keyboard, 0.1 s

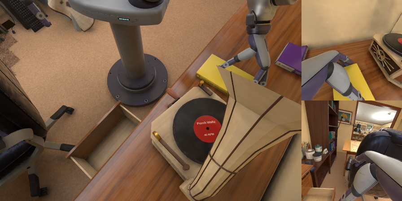R -359 310 360, 11 87 -48, -82 -19 -54, 106, tips 16 -12 136, 28 115 137, 6 116 138, -18 116 134. L 265 518 314, -51 81 -28, -70 -20 68, 106, tips 16 11 136, 28 -114 138, 5 -115 138, -18 -115 134. Camera 1320, -5 91 42, 100 5 0

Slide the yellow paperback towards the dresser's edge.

L> a10 w8 x1
